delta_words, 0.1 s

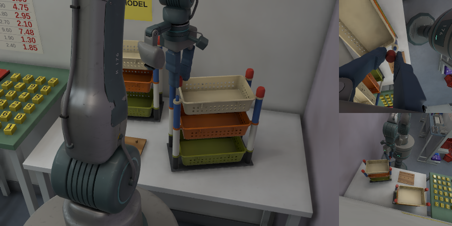R 22 516 857, 0 100 0, -67 0 -75, 23. Base. Camera 849, 1 59 81, 100 -1 0

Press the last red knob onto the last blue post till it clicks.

R left 1 down 20 near 9 tipaway 0 close 10
